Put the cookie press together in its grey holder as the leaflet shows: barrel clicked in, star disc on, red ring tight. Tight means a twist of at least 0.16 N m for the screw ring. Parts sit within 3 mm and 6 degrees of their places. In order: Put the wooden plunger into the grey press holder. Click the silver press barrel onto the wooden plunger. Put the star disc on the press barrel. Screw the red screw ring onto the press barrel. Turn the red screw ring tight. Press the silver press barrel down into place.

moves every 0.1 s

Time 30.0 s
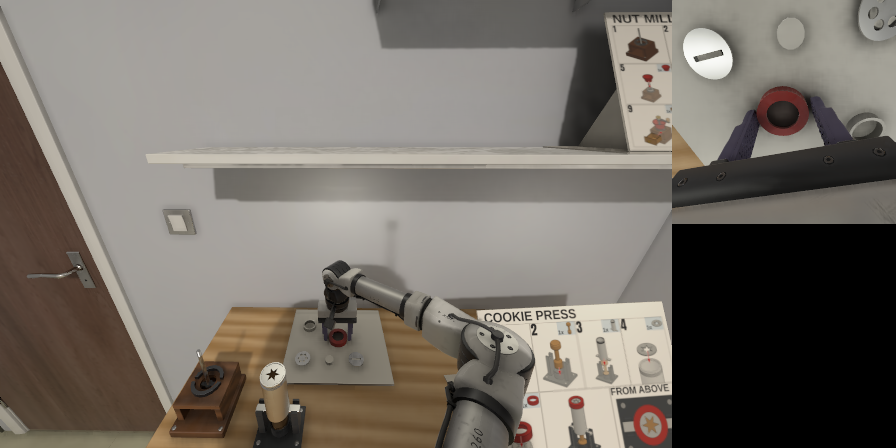C522 R501646382500600500400500501062e562581315

R500500500500500500496
hold
R500500500500500500496
hold
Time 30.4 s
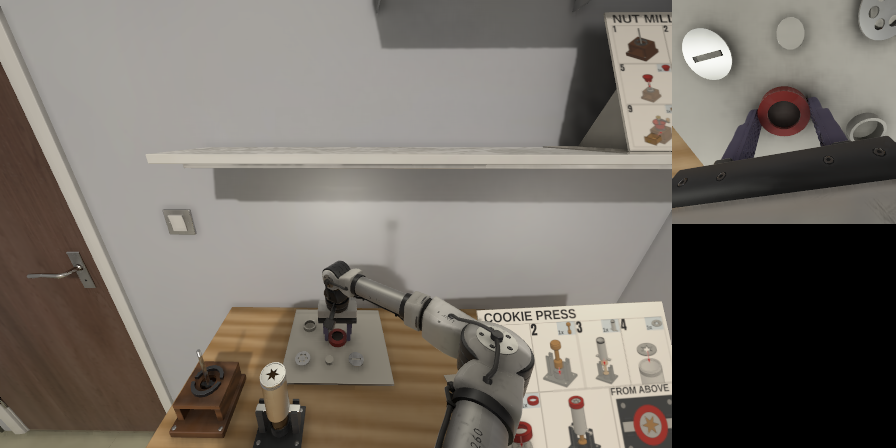C522 R501647382500600500400500501056e562581315

R500500500500500500496
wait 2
R500488500500497500500
R500475499500494500500
R498461494500489500500
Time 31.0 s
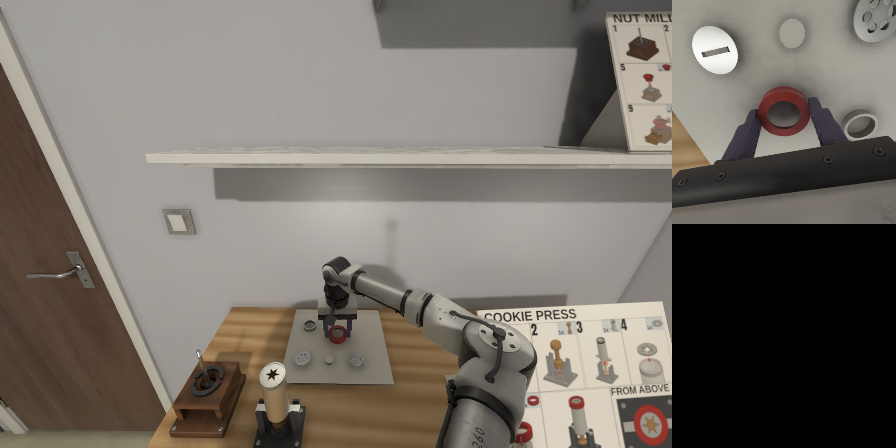C522 R501642381500600500400500497056e562578314

R494453489500485501500
R489452481499482500500
R484457473499481500500
R480465466500482500500
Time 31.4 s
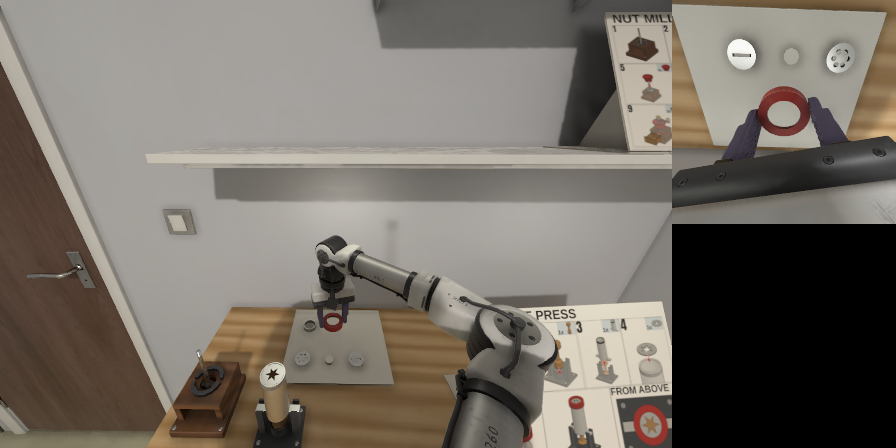C522 R497622374500600500404500472056e563569312

R477471460500483500500
R475474457499483500500
R475475456499483500500
R475476456499484500500
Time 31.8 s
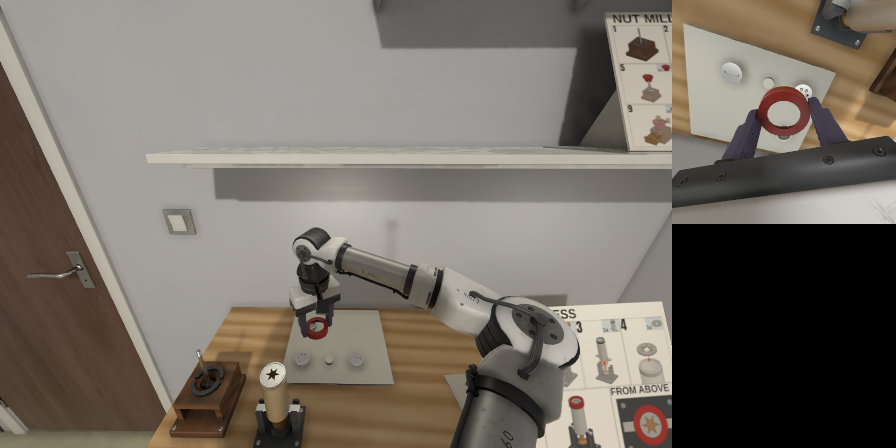C522 R486610356500600501414500449056e563563309

R475477456499484500500
R474477456499483500500
R474478456499483500500
R476484459499483500500
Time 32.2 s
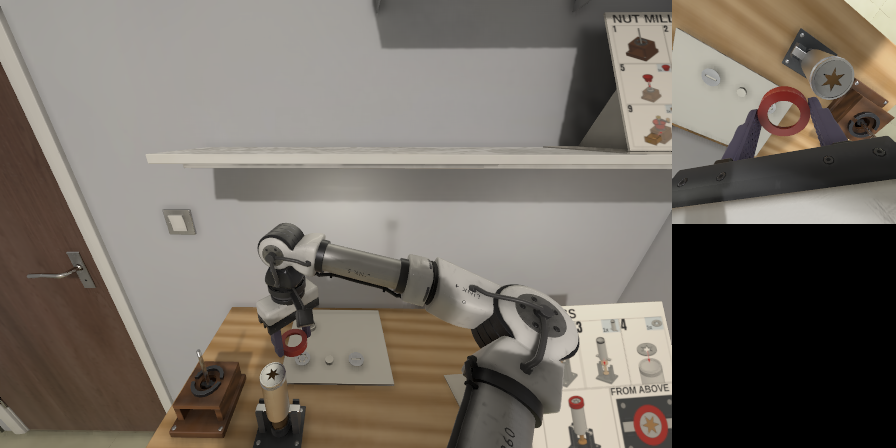C522 R476601337500600501429501430056e561558310

R479491464499483500500
R485502475499486501500
R491509486500490501500
R496509494
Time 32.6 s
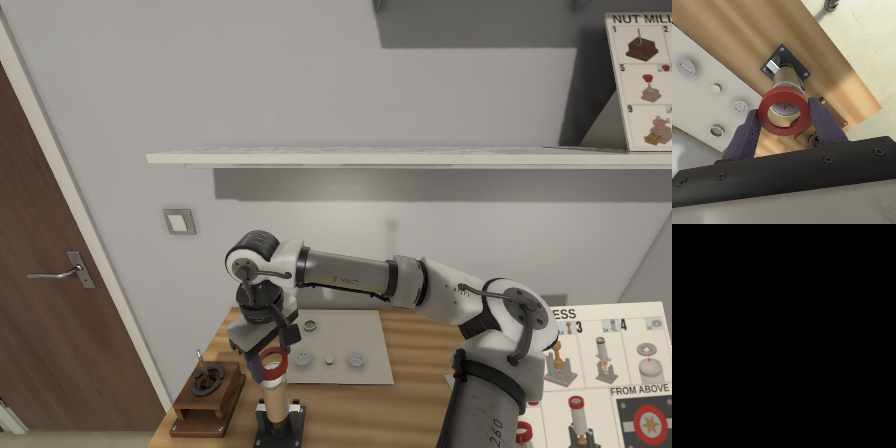C522 R469600326500600500445500417056e558558313

R499503499500498500500
hold
hold
R500506500500501500507
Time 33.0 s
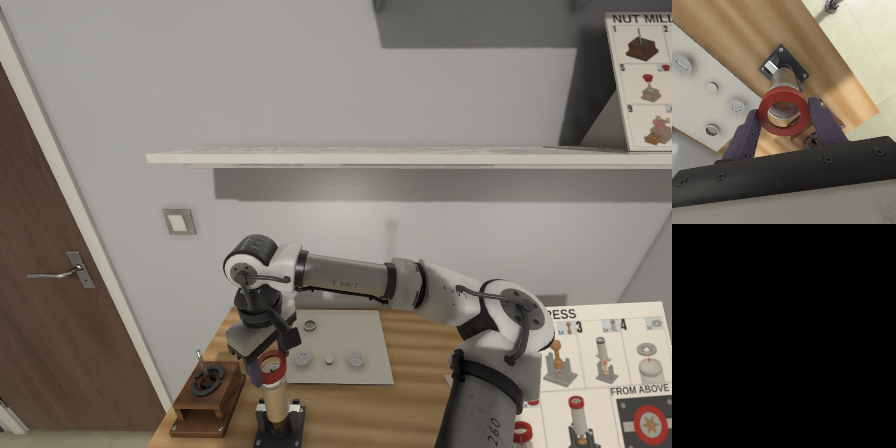C522 R469601326500600500446500416056e557559313

R500512500
R500514500
R500511500500501500500
R500506500500507500500
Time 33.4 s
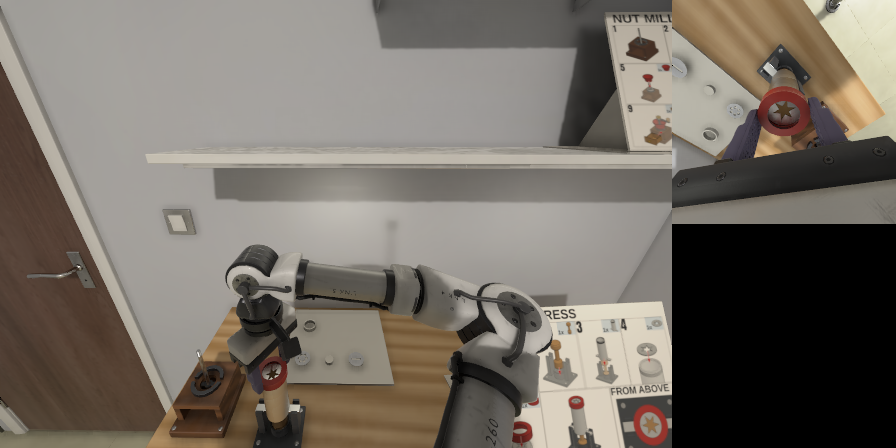C522 R469606326500600500445500416056e558561314

R500503500500514500500
R500503500500518500500e501490495
R500503500500522500500
R500504499500534500500
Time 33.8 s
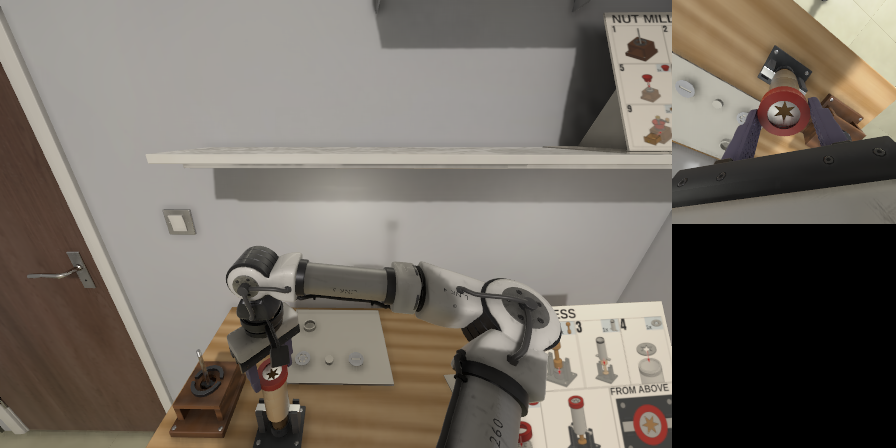C522 R469606326500600500426500432056e558557312

R500504499500546500500
R500504499500553500500e501492496
R500504499500554501500e501504501
R500504499500554501500e500502500
